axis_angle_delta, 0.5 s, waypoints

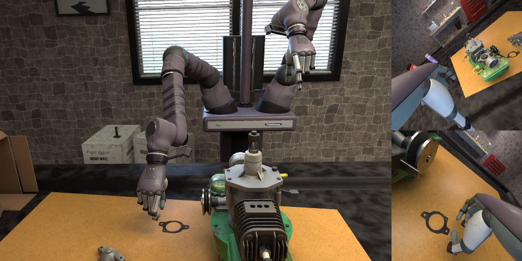R 790 -348 802, -1 0 -100, 99 -13 -1, 13, tips 15 21 122, 16 63 122, 7 35 80, -9 32 70, -22 32 63. L 559 80 1146, 0 0 -100, -100 0 0, 82, tips 15 25 137, 15 -109 141, 7 -35 80, -9 -32 70, -22 -32 63. Camera 1528 -204 1316, -95 -4 -32, -3 100 -3

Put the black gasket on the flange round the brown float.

right position: 0.0 -0.1 -1.9; rotation: -0.35 -0.90 -0.25 0.2; gripper: 1.3; thumb: 0.1 0.0 0.0; index: 0.0 0.0 0.0; middle: 0.0 0.0 0.0; ring: 0.0 0.0 0.1; little: 0.0 0.0 0.0
left position: 0.0 0.0 0.0; rotation: -0.66 -0.71 -0.25 0.1; gripper: 8.2; thumb: 0.0 0.0 0.0; index: 0.1 0.0 0.0; middle: 0.0 0.0 0.0; ring: 0.0 0.0 0.0; little: 0.0 0.1 0.0
